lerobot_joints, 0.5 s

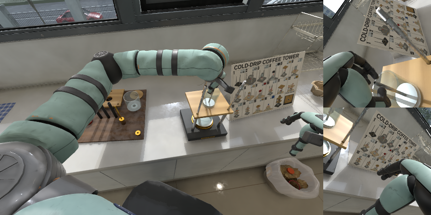R joints 64 85 -44 143 95 -99 107, 398 -227 1053, 0 0 -100, 100 0 0, 81, tips 13 -10 103, 18 89 104, 3 90 105. L joints 87 36 -66 98 78 -90 87, 546 -11 1032, 8 2 -100, -93 35 -7, 10, tips 14 -23 91, 15 -55 92, 6 -37 58. Torso joints 261. Base. Head 22 45. Camera 124 29 1383, 58 27 -77, 37 -93 -4
{"right_j1.pos": 64.4, "right_j2.pos": 84.5, "right_j3.pos": -44.3, "right_j4.pos": 143.0, "right_j5.pos": 95.3, "right_j6.pos": -99.5, "right_j7.pos": 106.8, "right_grip.pos": 100, "right_thumb_x.pos": 12.7, "right_thumb_y.pos": -10.4, "right_thumb_z.pos": 103.3, "right_index_x.pos": 17.8, "right_index_y.pos": 89.0, "right_index_z.pos": 104.3, "right_middle_x.pos": 3.4, "right_middle_y.pos": 89.6, "right_middle_z.pos": 105.3, "left_j1.pos": 87.2, "left_j2.pos": 36.5, "left_j3.pos": -66.5, "left_j4.pos": 98.1, "left_j5.pos": 77.5, "left_j6.pos": -89.5, "left_j7.pos": 87.0, "left_grip.pos": 13, "left_thumb_x.pos": 14.2, "left_thumb_y.pos": -23.1, "left_thumb_z.pos": 90.8, "left_index_x.pos": 14.6, "left_index_y.pos": -54.7, "left_index_z.pos": 92.0, "left_middle_x.pos": 5.6, "left_middle_y.pos": -36.9, "left_middle_z.pos": 57.8, "t1.pos": 260.7, "forward.pos": 0.0, "left.pos": 0.0, "turn_left.pos": 0.0, "pan.pos": 22.1, "tilt.pos": 44.7}

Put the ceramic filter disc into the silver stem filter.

{"right_j1.pos": 64.4, "right_j2.pos": 84.6, "right_j3.pos": -44.3, "right_j4.pos": 143.0, "right_j5.pos": 95.3, "right_j6.pos": -99.4, "right_j7.pos": 106.8, "right_grip.pos": 100, "right_thumb_x.pos": 12.6, "right_thumb_y.pos": -10.3, "right_thumb_z.pos": 103.3, "right_index_x.pos": 17.8, "right_index_y.pos": 89.0, "right_index_z.pos": 104.3, "right_middle_x.pos": 3.4, "right_middle_y.pos": 89.6, "right_middle_z.pos": 105.3, "left_j1.pos": 88.6, "left_j2.pos": 37.0, "left_j3.pos": -65.8, "left_j4.pos": 98.2, "left_j5.pos": 79.6, "left_j6.pos": -90.6, "left_j7.pos": 87.0, "left_grip.pos": 13, "left_thumb_x.pos": 14.2, "left_thumb_y.pos": -23.1, "left_thumb_z.pos": 90.8, "left_index_x.pos": 14.5, "left_index_y.pos": -55.2, "left_index_z.pos": 92.0, "left_middle_x.pos": 5.6, "left_middle_y.pos": -36.7, "left_middle_z.pos": 61.2, "t1.pos": 260.7, "forward.pos": 0.0, "left.pos": -0.1, "turn_left.pos": 0.0, "pan.pos": 22.1, "tilt.pos": 44.7}
